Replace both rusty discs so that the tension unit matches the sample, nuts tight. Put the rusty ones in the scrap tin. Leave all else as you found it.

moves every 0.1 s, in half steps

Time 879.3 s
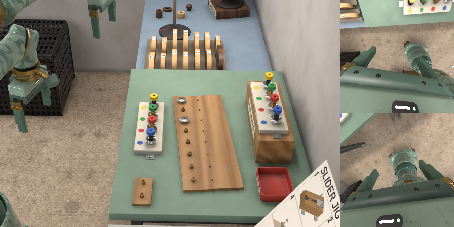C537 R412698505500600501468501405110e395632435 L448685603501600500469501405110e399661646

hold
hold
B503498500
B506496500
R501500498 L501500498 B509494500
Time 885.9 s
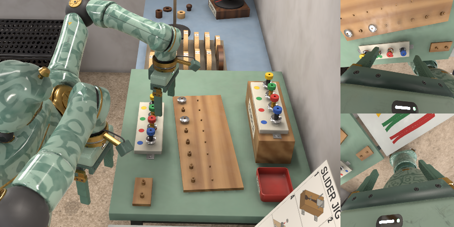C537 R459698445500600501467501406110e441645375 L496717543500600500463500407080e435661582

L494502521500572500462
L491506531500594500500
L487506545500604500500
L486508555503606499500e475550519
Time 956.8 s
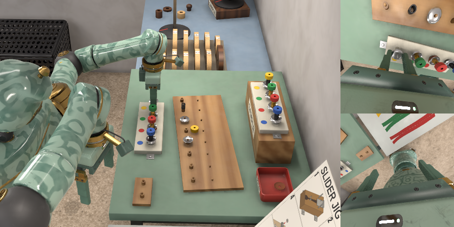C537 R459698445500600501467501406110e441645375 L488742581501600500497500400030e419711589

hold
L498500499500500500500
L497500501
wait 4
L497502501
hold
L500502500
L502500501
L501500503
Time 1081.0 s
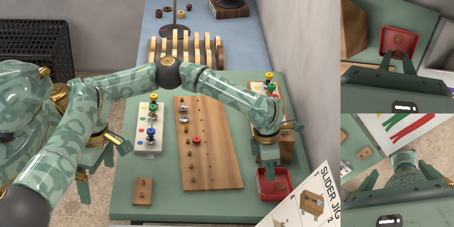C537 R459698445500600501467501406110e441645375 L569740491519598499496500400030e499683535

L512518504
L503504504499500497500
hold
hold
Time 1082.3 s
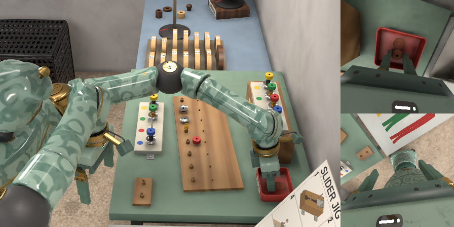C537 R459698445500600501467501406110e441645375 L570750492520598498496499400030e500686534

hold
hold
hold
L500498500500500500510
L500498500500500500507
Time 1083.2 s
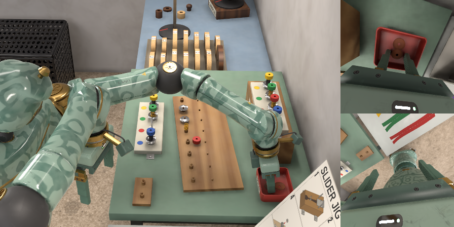C537 R459698445500600501467501406110e441645375 L570750492520598498496499400037e500686534

L498472499
L498458499
L485450504500500500505
L466446510
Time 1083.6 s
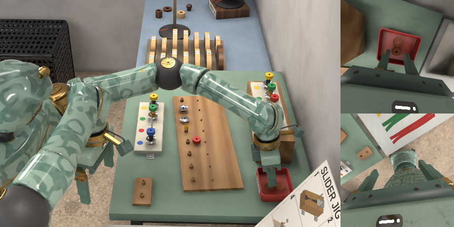C537 R459698445500600501467501406110e441645375 L569743492520598498496499400039e499682535

L442450522501500503500e473474558
L423456538501500507500e463478573
L415466554501500507500e456486583
L416474565501500507500
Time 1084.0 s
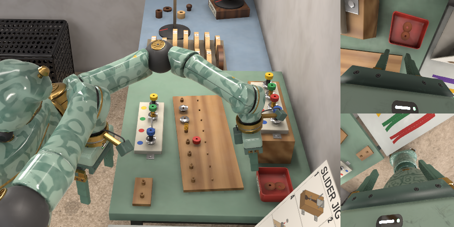C537 R459698445499600501467501406110e441645375 L555734499518598499496500400042e492677549

L419482574501500507500
L422488580500500509500
L427492584500500509500
L430496586500500509500
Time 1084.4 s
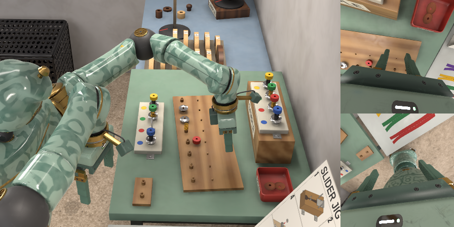C537 R459698445499600501467501406110e441645375 L540731516513599499496500400042e479678566

L435498590503500508500
L436502593503500508500
L441506596503500508500
L443510597500500509500
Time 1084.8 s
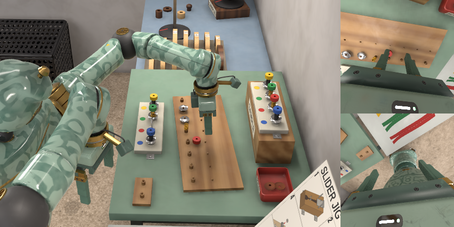C537 R459698445500600501467501406110e441645375 L527731535509600500496501400042e465686579

L447514599500500509500
L449516598501500507500
L455522596503500508500
L460530590503500508500e449544517
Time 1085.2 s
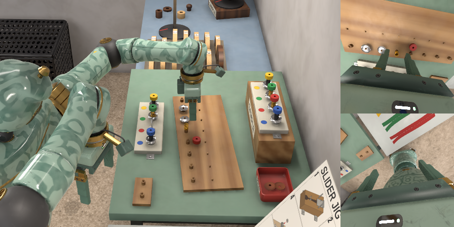C537 R459698445500600501467501406110e441645375 L517734555505600500496500400042e452699586

L470532570503500508500e462530510
L480530546e474514507
L491520522e490506502
L496510507e497502501
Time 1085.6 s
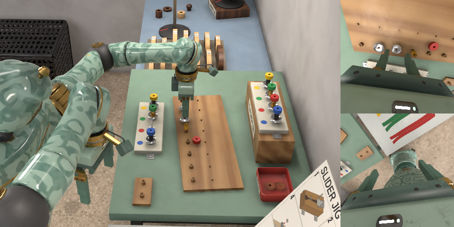C537 R459698445500600501467501406110e441645375 L513740565501600501495501400042e446703587

L499502502502500501500e503500499
L498500499
hold
hold
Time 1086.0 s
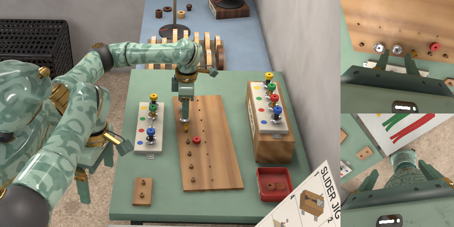C537 R459698445500600501467501406110e441645375 L513740565500600501495501400042e446703587

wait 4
L500506500
L500514500
L497524501
L497528501
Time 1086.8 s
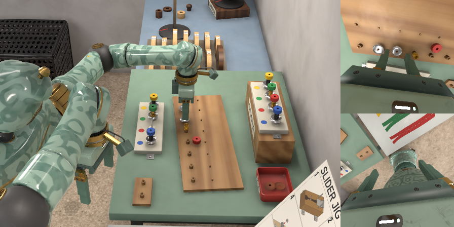C537 R459698445500600501467501406110e441645375 L513743565500600501495502400042e445704587

L498524499
L498518499
L498512499
L500508500
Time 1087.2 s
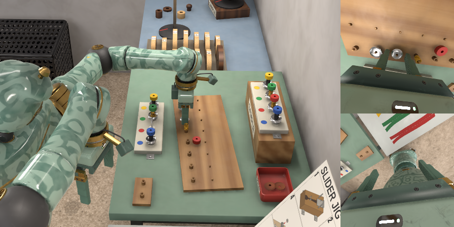C537 R459698445500600501467501406110e441645375 L513748565500600501496501400042e445705587

hold
hold
hold
L498498499500500500472
hold
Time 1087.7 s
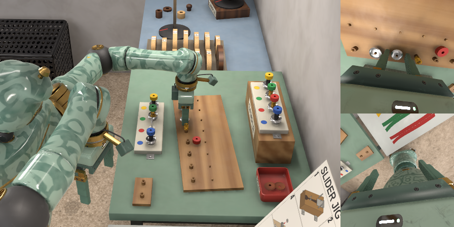C537 R459698445500600501467501406110e441645375 L514748565500600501495501400031e445705587

hold
hold
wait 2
L497484501
L495466497
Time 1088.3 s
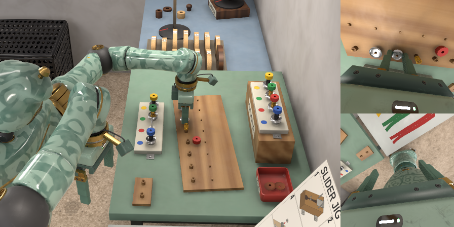C537 R459698445500600501467501406110e441645375 L513747565500600501495501400030e445705587

L477448488
L456440476
L431442463
L415450455
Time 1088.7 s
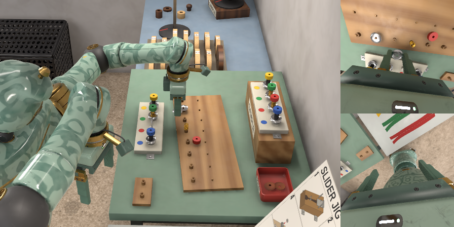C537 R459698445500600501467501406110e441645375 L505736561501600501495502400030e441705588

L408470452499500502500
L411490454
L438512467
L469524482
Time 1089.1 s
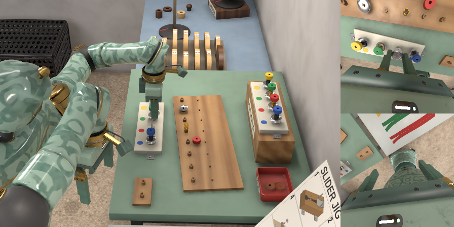C537 R459698445500600501467501406110e441645375 L488733552501600502495502400030e432706590

L488520492
hold
hold
hold
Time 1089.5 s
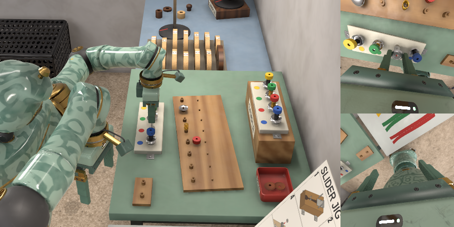C537 R459698445500600501467501406110e441645375 L487736551500600501495501400030e430708589

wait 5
L499500502
L499502502
L499506502
L500508500
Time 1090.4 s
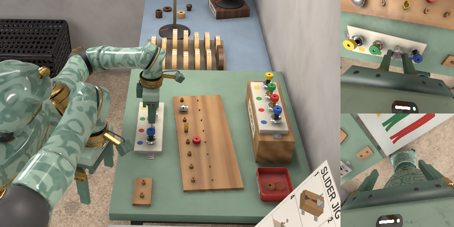C537 R459698445500600501467501406110e441645375 L487737551500600501495501400030e430708589

L498510499
L498510499
L498512499
L500512500
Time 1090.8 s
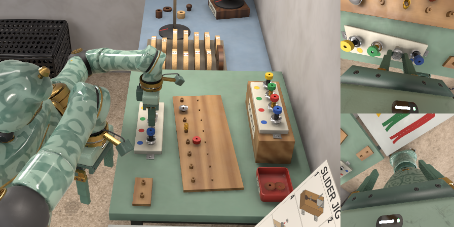C537 R459698445500600501467501406110e441645375 L487740551500600501495501400030e430709589

L500510500
L500510500
L498510499
L497508501
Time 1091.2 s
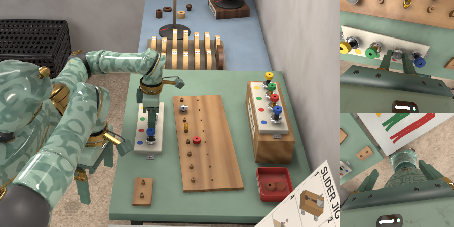C537 R459698445500600501467501406110e441645375 L487742551500600501495501400030e429711589

L499504502
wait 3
L498502499
hold
hold
L499502497
hold
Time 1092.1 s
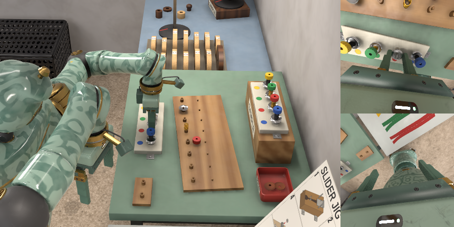C537 R459698446500600501467501406110e441645375 L487742551501600501495501400030e429711589

L501502498
hold
L502502501
L501502503
hold
L498502504
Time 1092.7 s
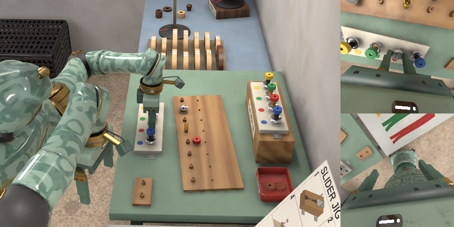C537 R459698445500600501467501406110e441645375 L487742551500600501495501400030e429711589

hold
L497502501
L496498498
L496498498
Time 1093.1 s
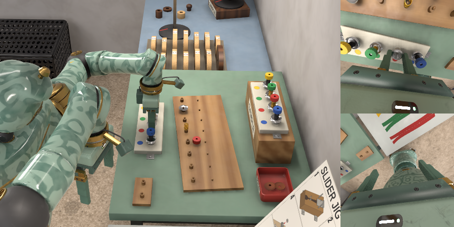C537 R459698445500600501467501406110e441645375 L487742552500600501495501400030e429711589

L496498498
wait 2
L496502498
L496506498
L497510496
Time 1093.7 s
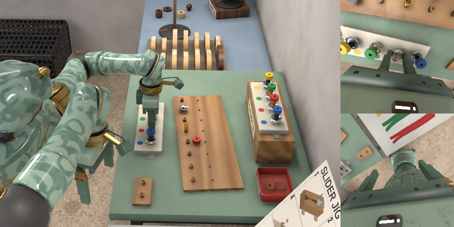C537 R459698445500600501467501406110e441645375 L487743551501600501495501400030e428712589

L497512496
L498512499
L498512499
L498512499
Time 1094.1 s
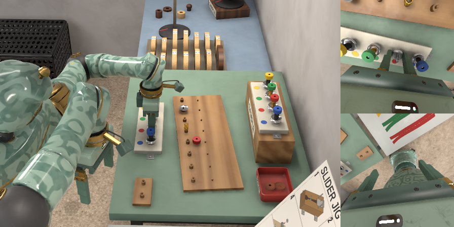C537 R459698445500600501467501406110e441645375 L487746551501600501495501400030e428713589

L498510499
L498506499
hold
hold
L498500499500500500512
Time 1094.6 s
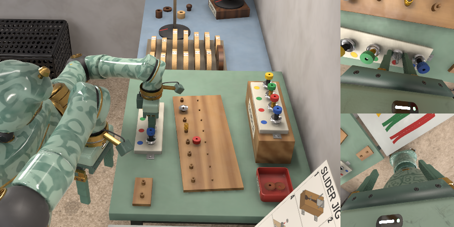C537 R459698445500600501467501406110e441645375 L487747551501600501495501400030e428714588

hold
hold
hold
L500492500
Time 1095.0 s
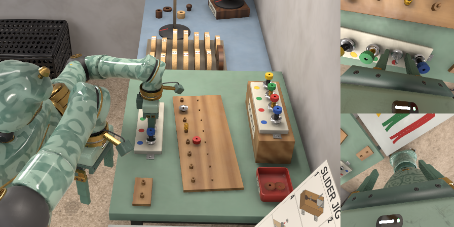C537 R459698445500600501467501406110e441645375 L487747551501600501495501400042e428714588

L500480500
L500462500
L500444500
L506440510
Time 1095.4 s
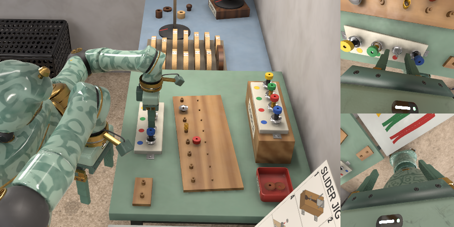C537 R459698445500600501467501406110e441645375 L487738551501600501495501400042e429709589

L522452527
L541468547e519476503
L559482565e524480501
L567494576
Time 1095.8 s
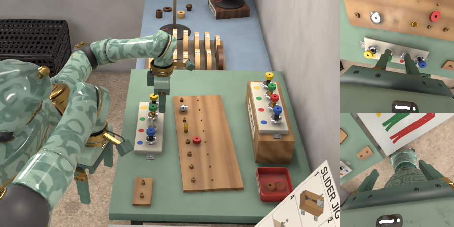C537 R459698445500600501467501406110e441645375 L497732562500600500495500400042e433704590

L570508579
L567520576
L558534567
L544538551
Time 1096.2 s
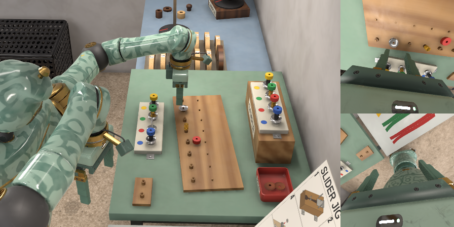C537 R459698445500600501467501406110e441645375 L510737577500600500495500400042e441703589

L524536528
L510526512
hold
hold
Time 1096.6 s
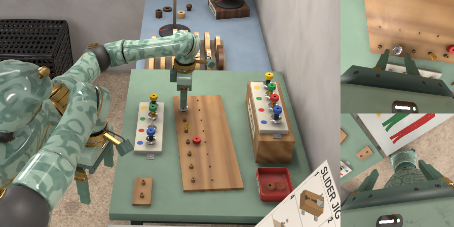C537 R459698445500600501467501406110e441645375 L513741579500600501495501400042e442704588

hold
hold
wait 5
L498512499
L498522499
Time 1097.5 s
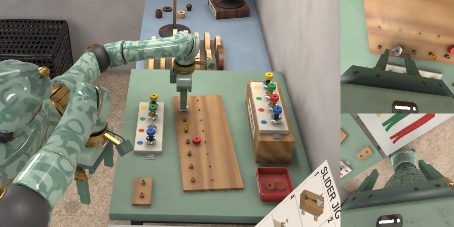C537 R459698445500600501467501406110e441645375 L513743579501600501495501400042e442705588

L500526500
L500522500
L498514499
L498508499
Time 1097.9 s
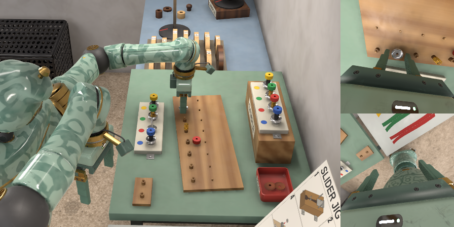C537 R459698445500600501467501406110e441645375 L513747579501600501495501400042e441706588

hold
hold
hold
L498500499500498500473
hold
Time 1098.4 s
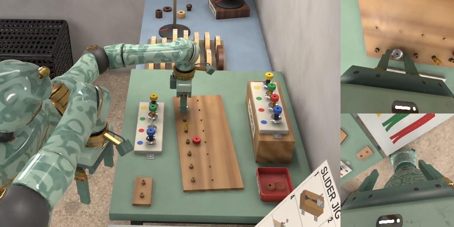C537 R459698445500600501467501406110e441645375 L513747579501600501496501400031e441706588

hold
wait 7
L498488499
L497474496
L486458484
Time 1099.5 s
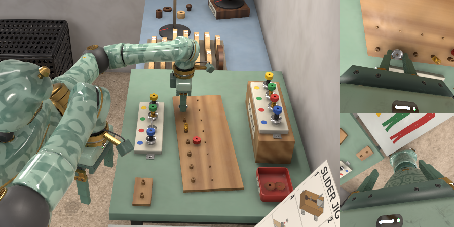C537 R459698445500600501467501406110e441645375 L512745579501600501496501400030e441705588

L470450467
L450448448
L438454436
L431462428
